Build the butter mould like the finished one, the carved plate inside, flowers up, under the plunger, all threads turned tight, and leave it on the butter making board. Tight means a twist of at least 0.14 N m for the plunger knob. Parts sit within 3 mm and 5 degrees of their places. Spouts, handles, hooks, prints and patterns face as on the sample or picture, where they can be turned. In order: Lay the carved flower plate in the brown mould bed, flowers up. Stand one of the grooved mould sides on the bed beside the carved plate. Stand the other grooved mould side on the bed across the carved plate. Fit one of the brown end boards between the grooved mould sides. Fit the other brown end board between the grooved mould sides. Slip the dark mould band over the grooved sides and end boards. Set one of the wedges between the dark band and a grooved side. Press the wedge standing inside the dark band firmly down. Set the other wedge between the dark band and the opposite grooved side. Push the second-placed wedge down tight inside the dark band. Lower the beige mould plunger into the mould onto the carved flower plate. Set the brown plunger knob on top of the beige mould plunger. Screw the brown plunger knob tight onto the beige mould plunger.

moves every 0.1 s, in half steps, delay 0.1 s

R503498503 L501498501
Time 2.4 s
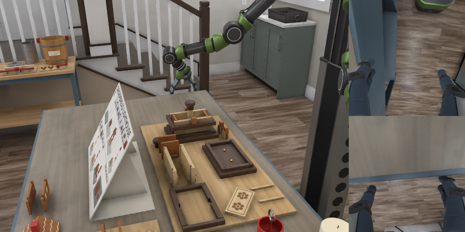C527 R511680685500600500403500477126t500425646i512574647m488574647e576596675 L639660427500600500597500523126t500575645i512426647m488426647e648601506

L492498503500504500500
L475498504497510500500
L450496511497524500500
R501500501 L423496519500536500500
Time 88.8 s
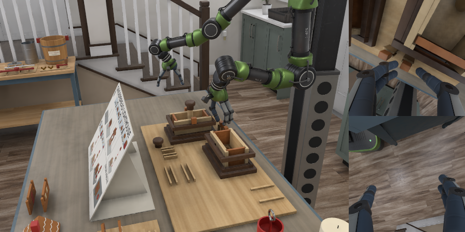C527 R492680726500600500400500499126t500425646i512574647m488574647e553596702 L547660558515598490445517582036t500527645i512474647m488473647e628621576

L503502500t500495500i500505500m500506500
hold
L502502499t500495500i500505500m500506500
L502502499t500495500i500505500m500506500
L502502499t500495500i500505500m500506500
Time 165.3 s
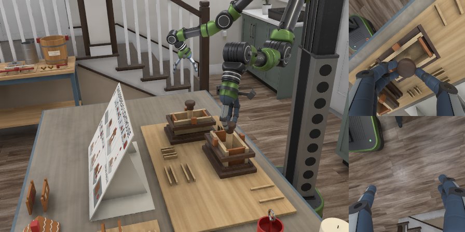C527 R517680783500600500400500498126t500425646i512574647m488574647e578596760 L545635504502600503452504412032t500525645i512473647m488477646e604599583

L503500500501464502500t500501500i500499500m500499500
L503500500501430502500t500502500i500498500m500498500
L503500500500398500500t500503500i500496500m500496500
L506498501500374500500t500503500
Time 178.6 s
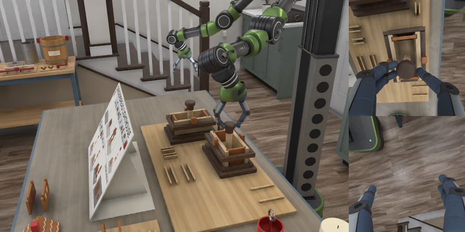C527 R517680783500600500400500498126t500425646i512574647m488574647e578596760 L546636504496600500600504501036t500527645i512474647m488474647e588571568

L500498503500628500500t500494498i500505498m500505498
L503496503499644498500t500493499i500506499m500506499
L503496503497650497500t500493498i500507498m500505499
L503496503496652498500t500492498i500507498m500506499
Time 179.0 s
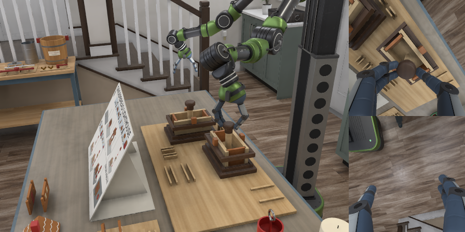C527 R517680783500600500400500498126t500425646i512574647m488574647e578596760 L545636504496600504579506439033t500526645i512475646m488476646e591583575

L503496503497652500500t500491498i500507498
L503496503497654500500i500508499m500506499
L503496503497654500500i500507499
L501496502496646501500t500493498m500505499
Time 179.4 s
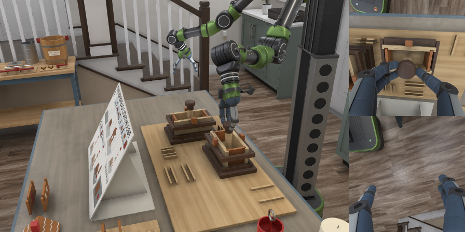C527 R517680783500600500400500498126t500425646i512574647m488574647e578596760 L545636504500600506507506400032t500525645i512476646m488477646e599595582

L502496499496606501500t500494498i500505498m500504499
Lt500495499i500504499m500503499
L502496499497526503500t500496499
hold
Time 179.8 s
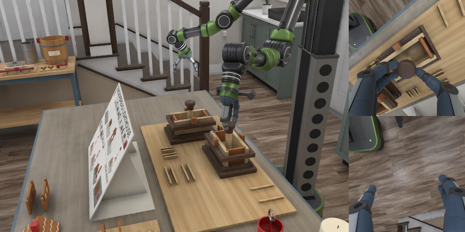C527 R517680783500600500400500498126t500425646i512574647m488574647e578596760 L545636504502600504454504411032t500525645i512475647m488476646e604599583

hold
hold
L504498502500484500500t500497499i500504499m500502499
L504498502502464499500t500499500i500501500m500501500
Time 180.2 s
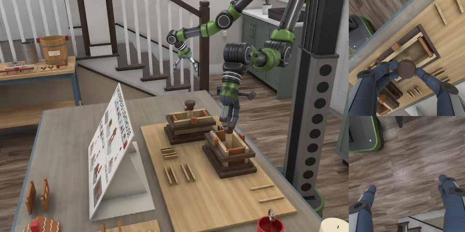C527 R517680783500600500400500498126t500425646i512574647m488574647e578596760 L545635504501600503452504412032t500525645i512475647m488476646e605599584

L504498502502428499500t500501500i500499500m500499500
L504498502502396499500t500502500i500498500m500498500
L506498501499374498500t500503500i500496500m500496500
L506498501497362500500m500497500
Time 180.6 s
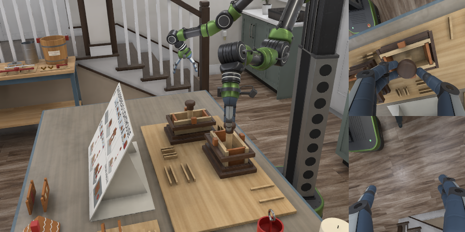C527 R517680783500600500400500498126t500425646i512574647m488574647e578596760 L545636504500600505490505401036t500528645i512474647m488475646e602598583

L504496499497358500500
L506496501497356500500
L506494501499356498500
L506496501497356497500m500499500
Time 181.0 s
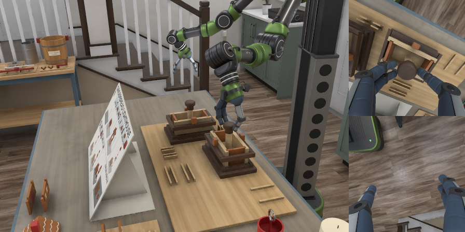C527 R517680783500600500400500498126t500425646i512574647m488574647e578596760 L545636504497600504562505422040t500529645i512471647m488473646e596591580

L507496502497356497500
L508496504497364497500t500501500m500498500
L510494502500400497500
L508494504500442497500
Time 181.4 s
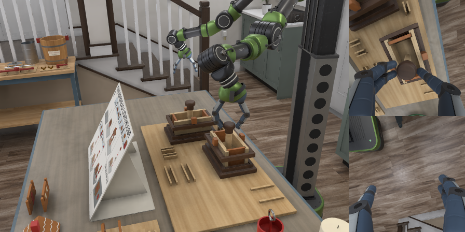C527 R517680783500600500400500498126t500425646i512574647m488574647e578596760 L545636504495600500599505487042t500530645i512471647m488471646e589577572

hold
hold
hold
hold
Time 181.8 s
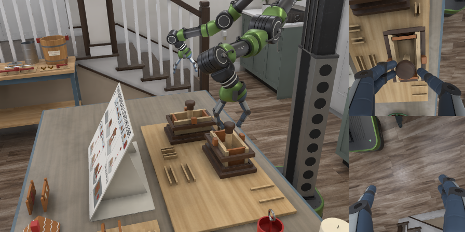C527 R517680783500600500400500498126t500425646i512574647m488574647e578596760 L546636504497600500600503504042t500530645i512471647m488471646e587571568

L503496503498502501500t500497501i500504500m500503501
L503496503500510503500t500496501i500505500m500504501
L501498502500550503500t500496500i500504500m500505500
L500498500500594503500t500495498i500504499
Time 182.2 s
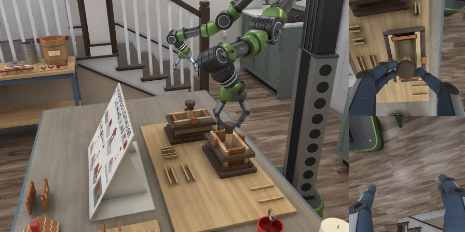C527 R517680783500600500400500498126t500425646i512574647m488574647e578596760 L546636504496600500600504501037t500527646i512474647m488473647e588571569

L501498502500628500500t500499500i500501500
L503496503499644498500t500499500i500502500m500501500
L503496503496650498500i500501500
L503498503496652498500t500495499i500503499m500503499
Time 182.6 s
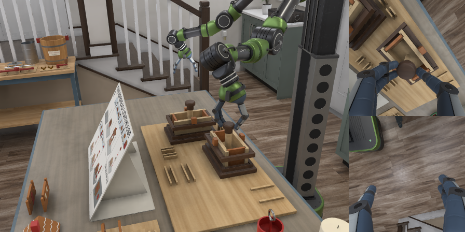C527 R517680783500600500400500498126t500425646i512574647m488574647e578596760 L545636504495600504579506439035t500527646i512475647m488475647e592583575

L501498502496652498500t500493498i500505499m500505499
L501498502497654500500
L501498502497654500500
L501498502496646501500t500495499i500503499
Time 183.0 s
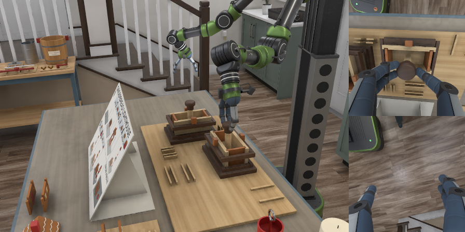C527 R517680783500600500400500498126t500425646i512574647m488574647e578596760 L545636504500600506507506400033t500526645i512476646m488475647e599595582

L503496500494606502500t500496499i500502499m500504499
hold
L502496499497526503500
hold
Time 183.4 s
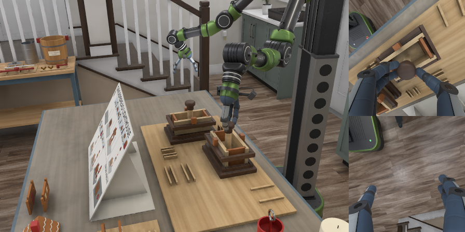C527 R517680783500600500400500498126t500425646i512574647m488574647e578596760 L545636504501600503454504411033t500526645i512476646m488475647e604599584

Li500503500
Lt500495499
hold
L503498503500498500500t500496499m500503499
L503498503502484499500t500499500i500501500m500501500
L501498502502464499500t500501500i500499500m500499500
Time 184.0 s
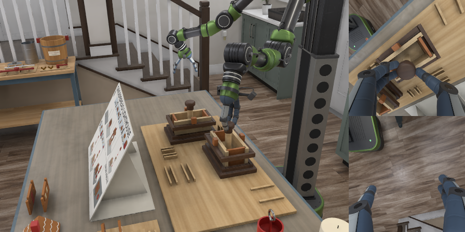C527 R517680783500600500400500498126t500425646i512574647m488574647e578596760 L545636504501600503452503412033t500525645i512476647m488475647e605599584

L503498500502430499500t500503500i500498500m500498500
L504498502500396497500t500504500i500496500m500497500
L504498499499374498500m500497500
L504498499499362498500i500497500
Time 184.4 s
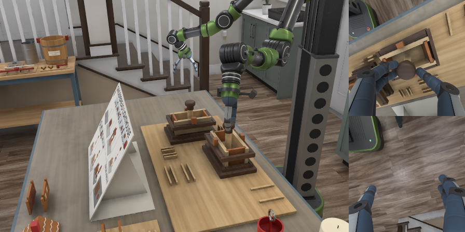C527 R517680783500600500400500498126t500425646i512574647m488574647e578596760 L545636504501600505481505402038t500528645i512474647m488473647e602598583

L506496498497358500500
L506496501496356498500
L506496501497356497500
L507496502497356497500
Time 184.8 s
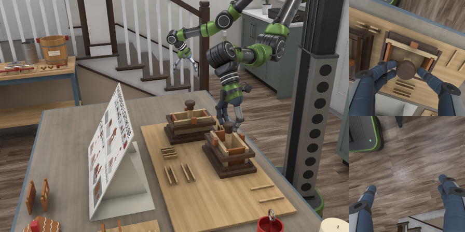C527 R517680783500600500400500498126t500425646i512574647m488574647e578596760 L545636504497600505554506416042t500530645i512471647m488471647e595590580

L507494502497356497500
L508494504497362497500
L508494504499400498500
L508494504500442497500
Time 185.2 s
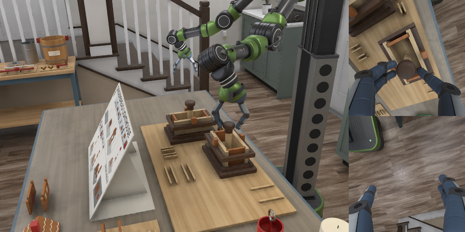C527 R517680783500600500400500498126t500425646i512574647m488574647e578596760 L545636504495600501598505479042t500530645i512471647m488471647e589576571

hold
hold
hold
hold
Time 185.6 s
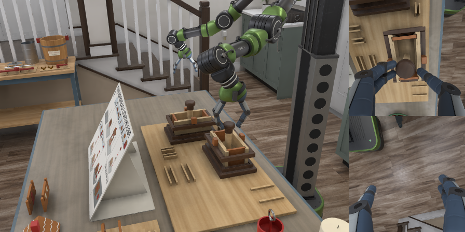C527 R517680783500600500400500498126t500425646i512574647m488574647e578596760 L546636504497600500600503504042t500530645i512471647m488471647e587570568

L504498502498502501500t500496500i500505500m500504500
L504498502498510501500t500496499i500504499m500503499
L503500503497550503500t500487496i500511497m500510497
L501498502500594503500t500480493i500516495m500516495
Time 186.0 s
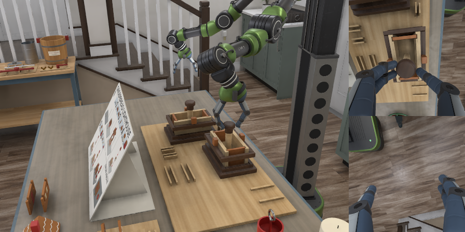C527 R517680783500600500400500498126t500425646i512574647m488574647e578596760 L546636504496600500600504503037t500527645i512473647m488473647e587570568

L501498504498628501500t500487496i500512497m500510498
L503496503499644498500t500493499i500509498m500504500
L503496503496650498500
L503498503496652498500t500492498m500505499
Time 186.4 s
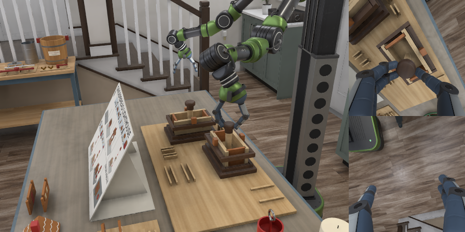C527 R517680783500600500400500498126t500425646i512574647m488574647e578596760 L545636504495600503585506447031t500524644i512474646m488477645e592584576

L501498502496654498500t500489497i500511497m500507498
L501498502497654500500t500490498i500510498m500506499
L501498502497654500500t500491498m500505499
L501498502496646501500t500492498i500509498
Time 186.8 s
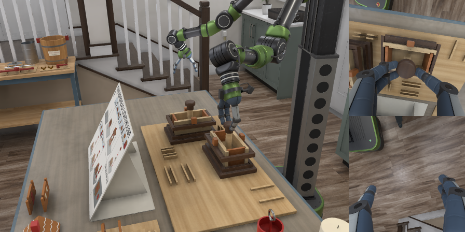C527 R517680783500600500400500498126t500425646i512574647m488574647e578596760 L545636504499600505518505402031t500524644i512474646m488477646e599595582

L501498502497606503500t500493498i500508498m500504499
L500498500497562503500t500495499i500507498m500503499
L502498499
Lt500497500i500506499m500502500
